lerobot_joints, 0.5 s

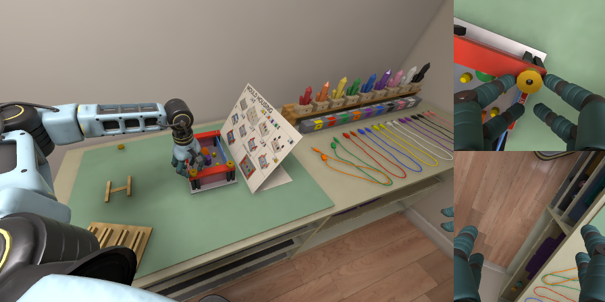R joints -25 119 30 107 116 -85 -46, 431 -339 274, 0 0 -100, 24 97 0, 112, tips 19 -66 131, 19 66 131, -19 66 131, -19 -66 131. L joints 100 74 -111 113 -92 79 -168, 426 330 116, 0 0 -100, -90 44 0, 30, tips 19 23 131, 19 -24 132, -19 -13 128, -19 13 127. Torso joints 701. Base. Head 27 45. Camera 126 37 604, 63 32 -71, 45 -89 0
{"right_j1.pos": -24.8, "right_j2.pos": 118.9, "right_j3.pos": 30.5, "right_j4.pos": 107.4, "right_j5.pos": 115.8, "right_j6.pos": -84.8, "right_j7.pos": -46.2, "right_grip.pos": 100, "right_thumb_x.pos": 18.6, "right_thumb_y.pos": -65.9, "right_thumb_z.pos": 131.1, "right_index_x.pos": 18.6, "right_index_y.pos": 65.7, "right_index_z.pos": 131.2, "right_middle_x.pos": -18.6, "right_middle_y.pos": 65.7, "right_middle_z.pos": 131.2, "right_ring_x.pos": -18.6, "right_ring_y.pos": -65.7, "right_ring_z.pos": 131.2, "left_j1.pos": 100.5, "left_j2.pos": 74.0, "left_j3.pos": -111.0, "left_j4.pos": 112.5, "left_j5.pos": -91.6, "left_j6.pos": 78.6, "left_j7.pos": -167.6, "left_grip.pos": 27, "left_thumb_x.pos": 19.2, "left_thumb_y.pos": 23.1, "left_thumb_z.pos": 130.6, "left_index_x.pos": 18.6, "left_index_y.pos": -23.6, "left_index_z.pos": 131.6, "left_middle_x.pos": -18.6, "left_middle_y.pos": -13.1, "left_middle_z.pos": 127.8, "left_ring_x.pos": -18.6, "left_ring_y.pos": 12.8, "left_ring_z.pos": 127.5, "t1.pos": 701.0, "forward.pos": 0.0, "left.pos": 0.0, "turn_left.pos": 0.0, "pan.pos": 26.7, "tilt.pos": 45.0}

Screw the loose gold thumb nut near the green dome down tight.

{"right_j1.pos": -24.8, "right_j2.pos": 118.9, "right_j3.pos": 30.5, "right_j4.pos": 107.4, "right_j5.pos": 115.8, "right_j6.pos": -84.8, "right_j7.pos": -46.2, "right_grip.pos": 100, "right_thumb_x.pos": 18.6, "right_thumb_y.pos": -65.8, "right_thumb_z.pos": 131.2, "right_index_x.pos": 18.6, "right_index_y.pos": 65.7, "right_index_z.pos": 131.2, "right_middle_x.pos": -18.6, "right_middle_y.pos": 65.7, "right_middle_z.pos": 131.2, "right_ring_x.pos": -18.6, "right_ring_y.pos": -65.7, "right_ring_z.pos": 131.2, "left_j1.pos": 98.6, "left_j2.pos": 77.1, "left_j3.pos": -108.8, "left_j4.pos": 116.3, "left_j5.pos": -93.0, "left_j6.pos": 79.7, "left_j7.pos": -118.1, "left_grip.pos": 28, "left_thumb_x.pos": 18.7, "left_thumb_y.pos": 23.3, "left_thumb_z.pos": 131.1, "left_index_x.pos": 18.6, "left_index_y.pos": -23.8, "left_index_z.pos": 131.6, "left_middle_x.pos": -18.6, "left_middle_y.pos": -22.8, "left_middle_z.pos": 130.8, "left_ring_x.pos": -18.6, "left_ring_y.pos": 22.4, "left_ring_z.pos": 130.5, "t1.pos": 700.9, "forward.pos": 0.1, "left.pos": -0.1, "turn_left.pos": 0.0, "pan.pos": 26.7, "tilt.pos": 45.0}
